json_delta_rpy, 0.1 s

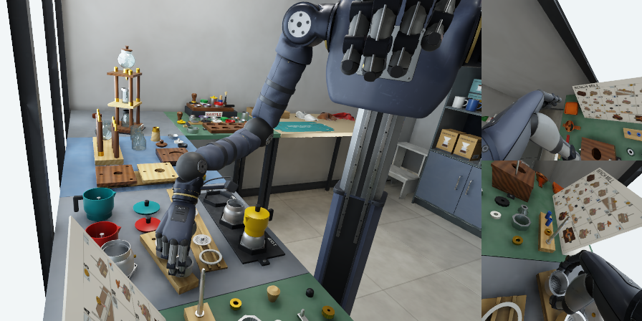R 474 -282 54, 0 0 -100, 92 40 0, 42, tips 15 15 125, 24 73 126, 6 72 125, -10 40 66, -21 39 59. L 630 39 536, 0 0 -100, -100 0 0, 96, tips 15 12 123, 21 -106 124, 4 -106 125, -13 -107 122, -28 -104 102. Base. Camera 949 86 538, -83 -43 -35, -50 86 11

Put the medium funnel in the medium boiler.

{"right": {"position": {"x": 0.1, "y": 0.0, "z": 4.4}, "grip": 0.27, "thumb": {"thumb_x": 0.0, "thumb_y": 1.1, "thumb_z": -0.8}, "middle": {"middle_x": 0.0, "middle_y": -1.0, "middle_z": -1.2}}}
